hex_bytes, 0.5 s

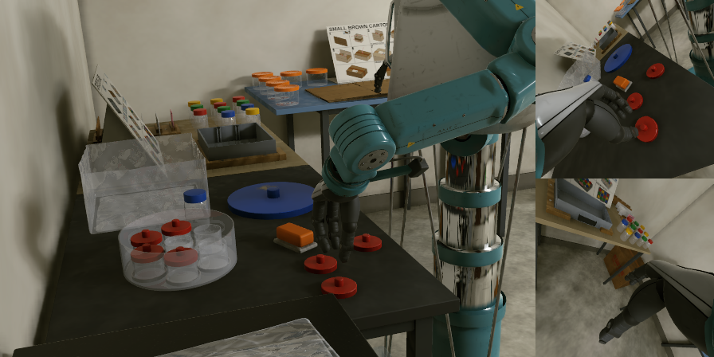R 362 320 1789, 0 100 0, -83 0 56, 96, tips 15 -12 123, 21 106 124, 4 106 125. L 82 388 844, 0 100 1, 37 1 -93, 27, tips 15 -26 125, 24 -68 126, 6 -68 126. Base. Camera 1262, -2 31 95, 100 6 0

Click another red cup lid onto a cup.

80080080080080080000080080080080080080080080080081180B8A37EF805813BB88017E780080381C80080781C800800800800
